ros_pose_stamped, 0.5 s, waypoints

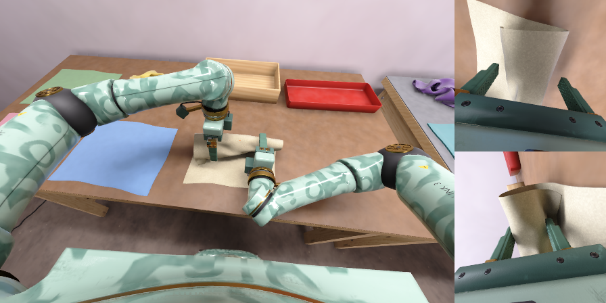R 474 -85 53, 97 -8 -24, -24 1 -97, 53. L 472 55 55, -7 1 -100, 100 -6 -7, 106. Base. Camera 169 4 480, 54 3 -84, 6 -100 0
right_pose: {position: {x: 0.4745, y: -0.0849, z: 0.0527}, orientation: {x: -0.536, y: 0.576, z: -0.457, w: 0.416}}
right_gripper: {position: 0.0527}
left_pose: {position: {x: 0.4719, y: 0.0554, z: 0.0545}, orientation: {x: -0.729, y: -0.684, z: 0.021, w: 0.028}}
left_gripper: {position: 0.1058}
base: {forward: 0.0000, left: 0.0000, turn_left: 0.000}

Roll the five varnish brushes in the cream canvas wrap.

right_pose: {position: {x: 0.4743, y: -0.0849, z: 0.0529}, orientation: {x: -0.534, y: 0.576, z: -0.457, w: 0.417}}
right_gripper: {position: 0.0500}
left_pose: {position: {x: 0.4665, y: 0.0562, z: 0.0212}, orientation: {x: -0.729, y: -0.684, z: 0.022, w: 0.029}}
left_gripper: {position: 0.1028}
